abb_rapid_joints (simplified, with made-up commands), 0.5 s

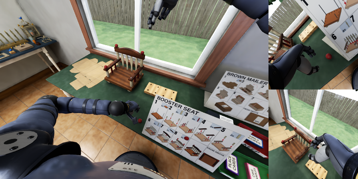R joints 117 9 -87 60 94 -67 57, 645 71 551, -1 39 -92, 99 11 3, 26, tips 15 26 124, 24 67 125, 6 67 125, -10 40 66, -21 39 60. L joints 46 48 -82 129 20 -68 61, 400 96 92, 0 0 -100, -90 43 0, 41, tips 15 -19 125, 24 -75 125, 7 -75 125, -10 -40 66, -21 -39 59. Torso joints 728. Base. Head 14 49. Camera 125 19 676, 63 16 -76, 25 -97 0
T_ROB_R: MoveAbsJ [116.7,9.4,-87.4,60.4,93.8,-67.2,56.6], v10, fine, tool0;
T_ROB_R: g_MoveTo 26.0;
T_ROB_R: Set_thumb [14.9,26.0,124.1];
T_ROB_R: Set_index [23.7,66.7,124.9];
T_ROB_R: Set_middle [6.1,67.2,124.9];
T_ROB_R: Set_ring [-9.9,40.1,66.0];
T_ROB_R: Set_little [-21.5,38.7,60.0];
T_ROB_L: MoveAbsJ [46.0,48.0,-81.8,129.3,20.5,-68.0,60.6], v10, fine, tool0;
T_ROB_L: g_MoveTo 41.2;
T_ROB_L: Set_thumb [15.3,-18.7,124.5];
T_ROB_L: Set_index [24.2,-75.1,125.1];
T_ROB_L: Set_middle [6.6,-74.7,125.1];
T_ROB_L: Set_ring [-9.8,-39.9,65.8];
T_ROB_L: Set_little [-21.4,-39.1,59.5];
Set_torso [727.7];
Set_base [0.0,0.0,0.0];
Set_head [14.4,49.3];

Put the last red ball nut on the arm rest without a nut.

T_ROB_R: MoveAbsJ [116.7,9.4,-87.4,60.4,93.9,-67.2,56.6], v10, fine, tool0;
T_ROB_R: Set_thumb [14.9,25.3,123.8];
T_ROB_R: Set_middle [6.1,67.6,124.8];
T_ROB_R: Set_ring [-9.9,40.1,65.9];
T_ROB_R: Set_little [-21.2,38.7,60.1];
T_ROB_L: MoveAbsJ [44.1,40.0,-85.3,123.6,16.1,-65.7,58.0], v150, fine, tool0;
T_ROB_L: g_MoveTo 41.4;
T_ROB_L: Set_thumb [15.4,-18.5,124.5];
T_ROB_L: Set_index [24.2,-75.2,125.1];
T_ROB_L: Set_ring [-9.8,-39.8,65.8];
T_ROB_L: Set_little [-21.2,-39.0,59.9];
Set_base [-0.1,0.0,0.0];
Set_head [14.5,49.3];
